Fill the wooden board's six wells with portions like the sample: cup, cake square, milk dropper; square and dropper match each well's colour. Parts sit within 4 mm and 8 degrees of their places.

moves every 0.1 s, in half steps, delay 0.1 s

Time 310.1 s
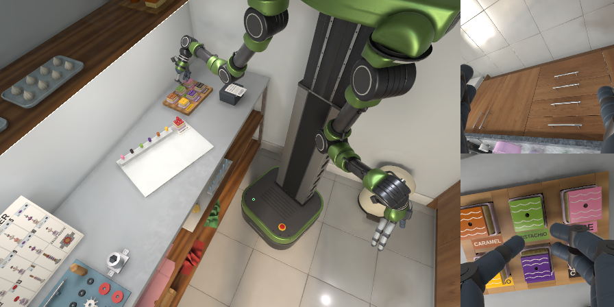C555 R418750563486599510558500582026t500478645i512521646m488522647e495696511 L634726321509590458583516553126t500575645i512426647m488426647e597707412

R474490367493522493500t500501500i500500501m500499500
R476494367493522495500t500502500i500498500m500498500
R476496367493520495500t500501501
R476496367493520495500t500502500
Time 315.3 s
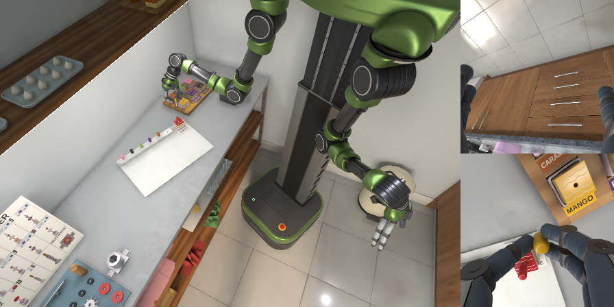C555 R414746521501600501585499552006t500489645i512512647m488513647e503705488 L634726321509590458583516553126t500575645i512426647m488426647e597707412

R527508584
R519514559
R513516539
R508514520
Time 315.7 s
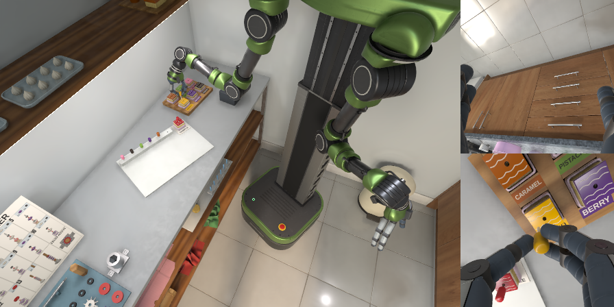C555 R418748535501600502585499552006t500489645i512512647m488513647e502704493 L634726321509590458583516553126t500575645i512426647m488426647e597707412

R505506507
R502502500502500500500
R502498498
hold
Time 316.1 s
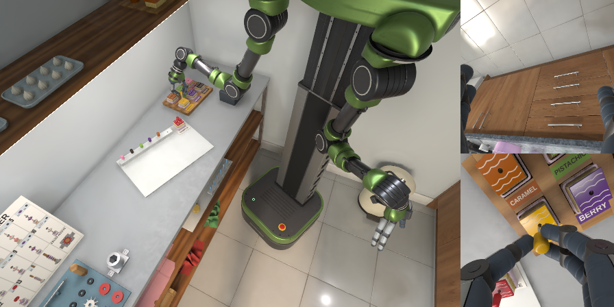C555 R419750537501600502585498552006t500489645i512512647m488513647e502704494 L634726321509590458583516553126t500575645i512426647m488426647e597707412

R502498498
R505502497503500496500
R505506495505500495500
R505508495505500495500
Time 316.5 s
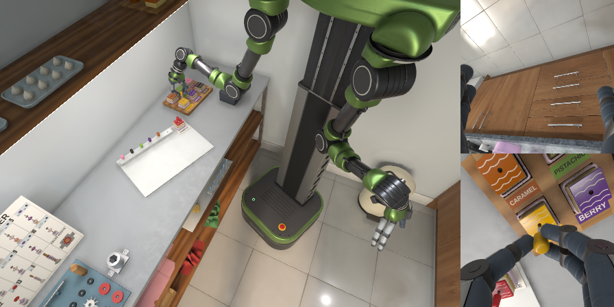C555 R419750537502600503585497552006t500489645i512512647m488513647e502704494 L634726321509590458583516553126t500575645i512426647m488426647e597707412

R503510496
R502510498
R502512500
R502510500
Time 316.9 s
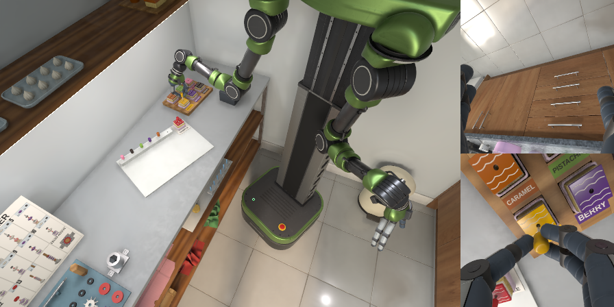C555 R419752536503600505585494552006t500489645i512512647m488513647e502704493 L634726321509590458583516553126t500575645i512426647m488426647e597707412

R502510500
R502510500
R502512498
R502510498
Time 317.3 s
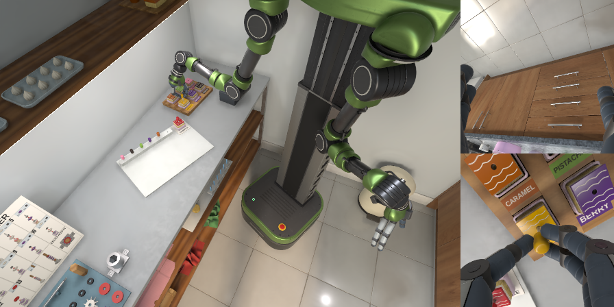C555 R419754536503600505585495552006t500489645i512512647m488513647e502704493 L634726321509590458583516553126t500575645i512426647m488426647e597707412

R502510500
R502510500
R502510500
R500510500
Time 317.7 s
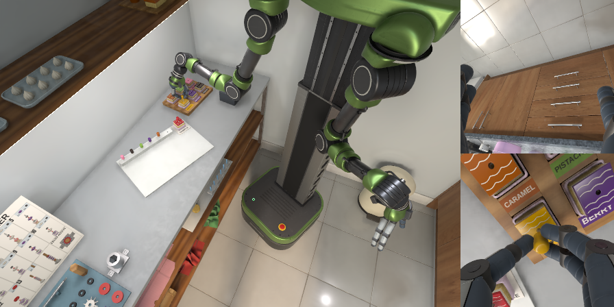C555 R419756536503600505585495552006t500489645i512512647m488513647e503704493 L634726321509590458583516553126t500575645i512426647m488426647e597707412

R500510500t500503499m500497499
R500508500t500501500i500499500m500499500
Rt500499500i500501500m500501500
Rt500498500i500502500m500502500
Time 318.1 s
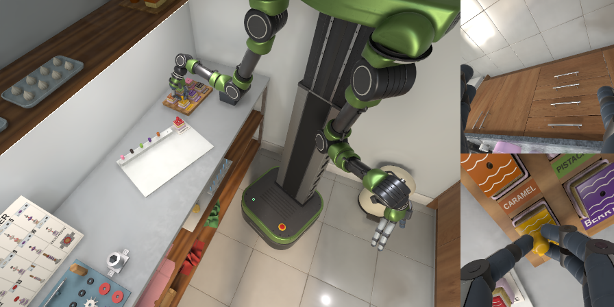C555 R419758536503600505585495552007t500488646i512512647m488513647e502704493 L634726321509590458583516553126t500575645i512426647m488426647e597707412

Rt500497500i500504500m500503500
Rt500496500i500505500m500504500
Rt500495500m500504500
Ri500502500m500502500
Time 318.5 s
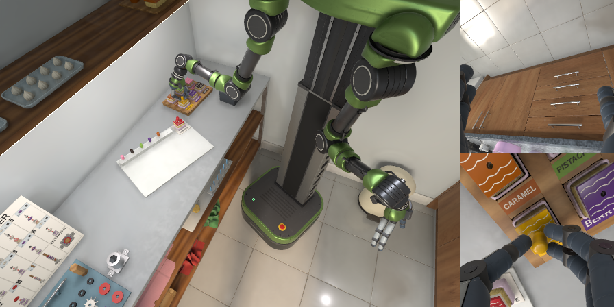C555 R419758536503600505585495552015t500485646i512516647m488517647e502704493 L634726321509590458583516553126t500575645i512426647m488426647e597707412

hold
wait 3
R502476500
R501452496t500499500i500501500
R492428476
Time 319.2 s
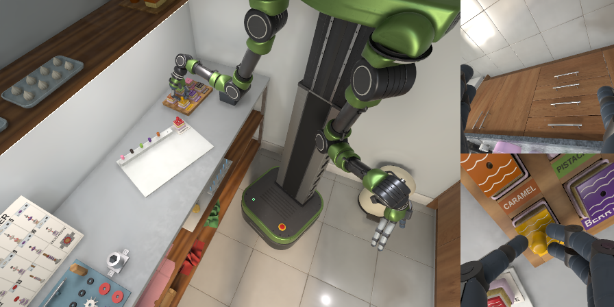C555 R419757536503600505585495552019t500482646i512518647m488518647e502704493 L634726321509590458583516553126t500575645i512426647m488426647e597707412

R481422448
R467438414498500500500
R458462390498500502500
R453484375496500501500
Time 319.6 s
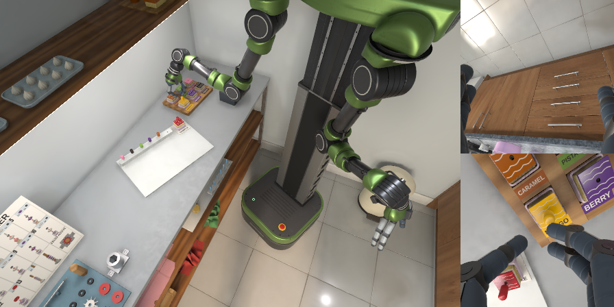C555 R416746529503600505585495552020t500481646i512518647m488518647e502704491 L634726321509590458583516553126t500575645i512426647m488426647e597707412

R449494370
R449498370495500503500
R449500372
R451506373495500503500
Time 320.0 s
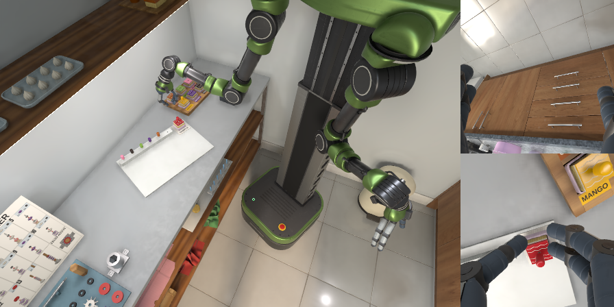C555 R407744508503600503585496552020t500481646i512518647m488518647e500704485 L634726321509590458583516553126t500575645i512426647m488426647e597707412

R453512373
R454522379495500503500
R458530388
R466542410
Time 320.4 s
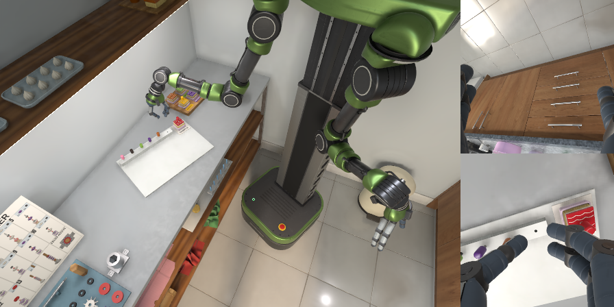C555 R398746486502600502585498552020t500481646i512518647m488518647e496704480 L634726321509590458583516553126t500575645i512426647m488426647e597707412

R476548432
R486548459
R494540478
R500526492
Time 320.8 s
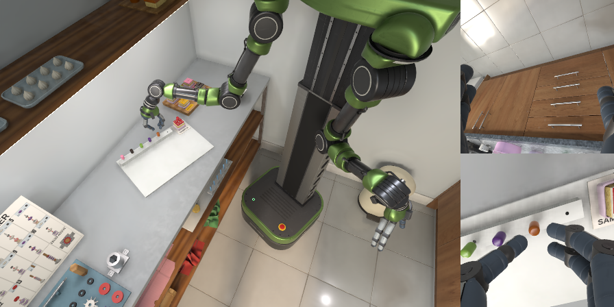C555 R393754473501600501585499552020t500481646i512518647m488518647e494703477 L634726321509590458583516553126t500575645i512426647m488426647e597707412

hold
hold
hold
hold
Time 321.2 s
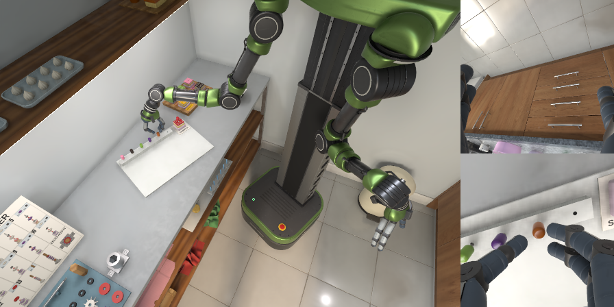C555 R393757471501600501585499552020t500481646i512518647m488518647e494703476 L634726321509590458583516553126t500575645i512426647m488426647e597707412

R500510502
R500520502
R502530502
R502532500t500505500i500495500m500495500
R502528500t500506500m500494500
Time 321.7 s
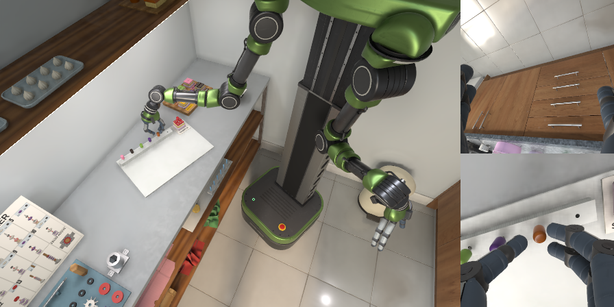C555 R393760472501600500585499552020t500481646i512518647m488518647e493703476 L634726321509590458583516553126t500575645i512426647m488426647e597707412

R502520500t500506500i500495500m500494500
R502510500t500506500i500494500m500494500
Rt500506500i500494500m500494500
Rt500502499i500499499m500498499
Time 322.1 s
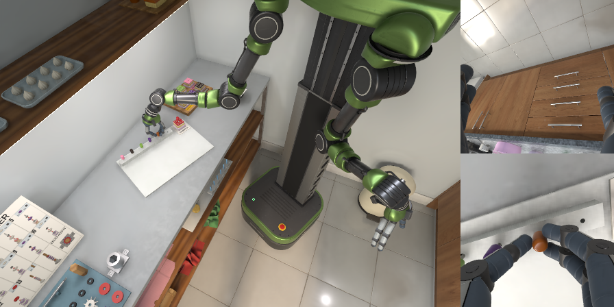C555 R392764472501600500585499552008t500487646i512513647m488512647e493703477 L634726321509590458583516553126t500575645i512426647m488426647e597707412

Rt500504498i500497499m500496498
Rt500505497i500497498
hold
hold
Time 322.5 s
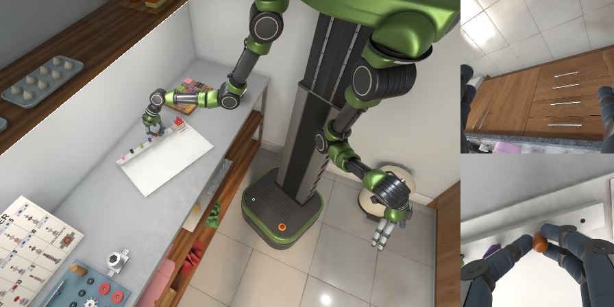C555 R393764472500600501585499552006t500488646i512512647m488511647e493703477 L634726321509590458583516553126t500575645i512426647m488426647e597707412

R502476500
R503452505
R503424527
R506412556
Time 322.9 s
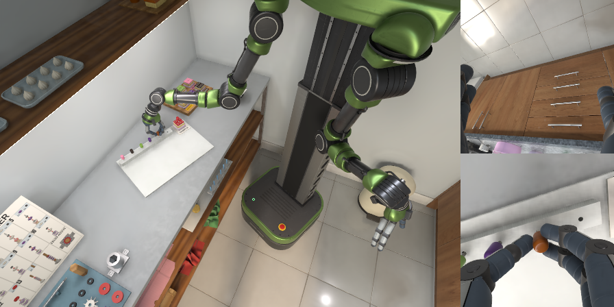C555 R393762472501600501585499552006t500488645i512512647m488511647e494703477 L634726321509590458583516553126t500575645i512426647m488426647e597707412

R509422589
R512440616502500500500
R515462633
R516476639504498501500
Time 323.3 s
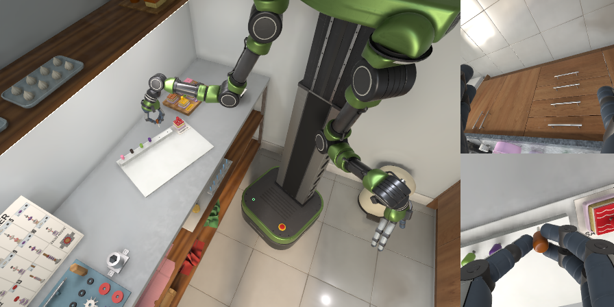C555 R394749484500600501585499552006t500488645i512512647m488511647e493703480 L634726321509590458583516553126t500575645i512426647m488426647e597707412

R516486641
R516494641504500499500
R516496641
R518500642
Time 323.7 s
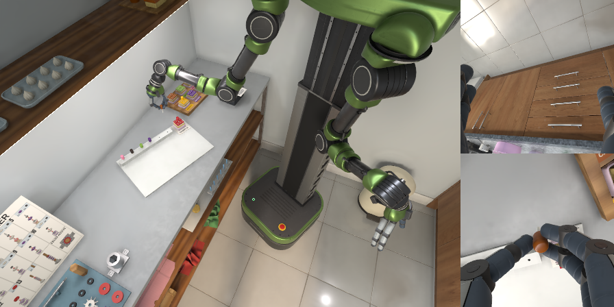C555 R396746508500600502585499553006t500488645i512512647m488511647e492701488 L634726321509590458583516553126t500575645i512426647m488426647e597707412

R517498638504500501500
R516500631
R515502615
R512506596
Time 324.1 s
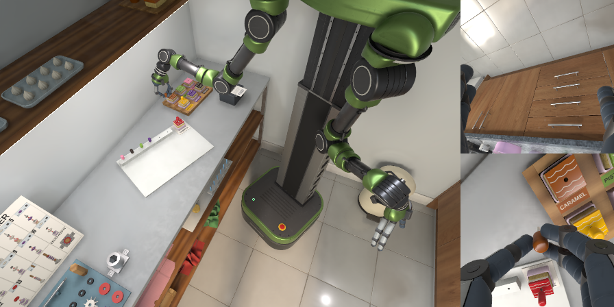C555 R398746532500600504585498552006t500488645i512512647m488511647e488698497 L634726321509590458583516553126t500575645i512426647m488426647e597707412

R509512569
R508516544
R506512522
R504506509
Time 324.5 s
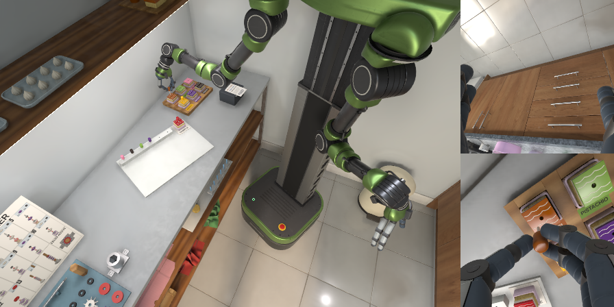C555 R400748546500600504585498552006t500488645i512512647m488511647e486694504 L634726321509590458583516553126t500575645i512426647m488426647e597707412

hold
Rm500495498
hold
hold
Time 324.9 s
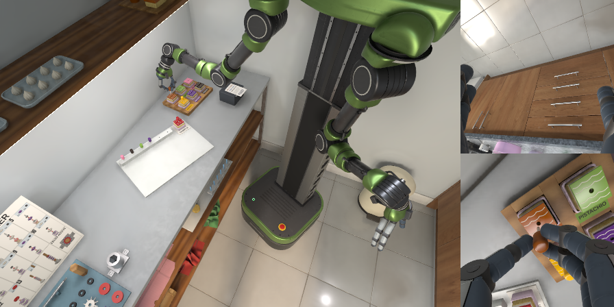C555 R400749547500600504585497552006t500488645i512512647m488511647e486694504 L634726321509590458583516553126t500575645i512426647m488426647e597707412

R502500498502500498500
R502504498505500497500
R502508498
R502510498
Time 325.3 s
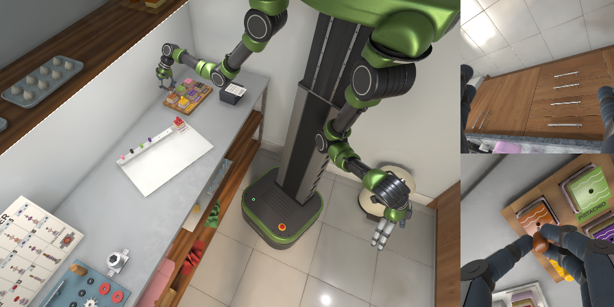C555 R400750547501600506585496552006t500488645i512512647m488511647e485694504 L634726321509590458583516553126t500575645i512426647m488426647e597707412

R502510500
R502510500
R502510500
R502510498
